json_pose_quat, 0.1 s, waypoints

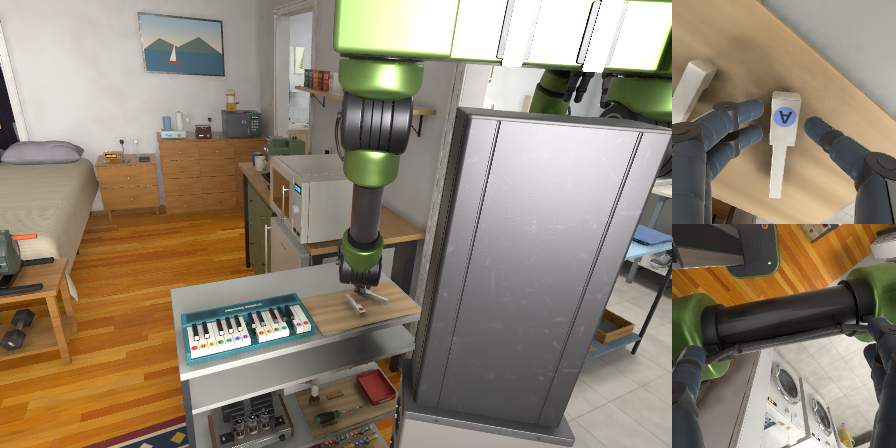R 274 -200 1612, 0 0 -100, 100 0 0, 126, tips 0 -75 146, 12 74 147, -12 74 147. L 600 220 888, 0 0 -100, 91 -42 0, 33, tips 0 25 146, 12 -25 147, -12 -25 146. Base. Camera -619 191 1641, 92 12 -38, 15 -99 6
{"right": {"position": [0.274, -0.200, 1.612], "rotation": [0.001, -0.707, -0.707, 0.000], "gripper": 0.126, "thumb": [0.000, -0.075, 0.146], "index": [0.012, 0.074, 0.147], "middle": [-0.012, 0.074, 0.147]}, "left": {"position": [0.600, 0.220, 0.888], "rotation": [0.001, 0.843, 0.539, 0.002], "gripper": 0.033, "thumb": [0.000, 0.025, 0.146], "index": [0.012, -0.025, 0.147], "middle": [-0.012, -0.025, 0.146]}, "base": [0.000, 0.000, 0.000]}

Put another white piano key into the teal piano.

{"right": {"position": [0.274, -0.199, 1.612], "rotation": [0.000, -0.707, -0.707, 0.000]}, "left": {"position": [0.600, 0.220, 0.886], "rotation": [0.000, 0.843, 0.537, 0.000], "gripper": 0.024, "thumb": [0.000, 0.021, 0.144], "index": [0.012, -0.020, 0.146], "middle": [-0.012, -0.021, 0.146]}}
